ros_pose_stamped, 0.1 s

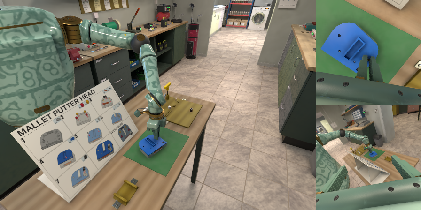R 345 -284 432, 23 94 -26, 95 -28 -14, 110. L 462 374 31, 1 0 -100, -52 86 0, 7. Base. Camera 939 -11 622, -64 53 -56, 65 76 -1
right_pose: {position: {x: 0.3446, y: -0.2845, z: 0.4323}, orientation: {x: -0.660, y: -0.443, z: -0.450, w: 0.408}}
right_gripper: {position: 0.1100}
left_pose: {position: {x: 0.4620, y: 0.3745, z: 0.0313}, orientation: {x: -0.268, y: 0.963, z: 0.001, w: 0.003}}
left_gripper: {position: 0.0070}
base: {forward: 0.0000, left: 0.0000, turn_left: 0.000}

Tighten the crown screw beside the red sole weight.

right_pose: {position: {x: 0.3470, y: -0.2834, z: 0.4319}, orientation: {x: -0.660, y: -0.443, z: -0.449, w: 0.408}}
left_pose: {position: {x: 0.4622, y: 0.3744, z: 0.0250}, orientation: {x: -0.264, y: 0.965, z: 0.002, w: 0.001}}
left_gripper: {position: 0.0003}
